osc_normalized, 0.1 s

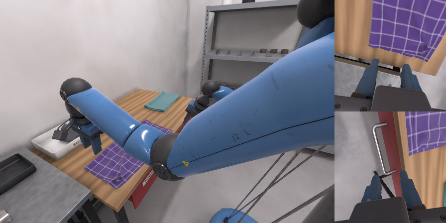R 435 -198 912, 41 0 -91, 91 0 41, 35. L 656 187 987, 14 0 -99, -99 0 -14, 42. Base. Camera 212 407 1361, 43 -75 -50, -88 -48 -4

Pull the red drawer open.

[-0.003, 0.000, -0.062, -0.001, -0.014, 0.000, 0.31, 0.002, -0.019, -0.011, 0.000, -0.001, -0.042, 0.11, 0.000, 0.000, 0.000]
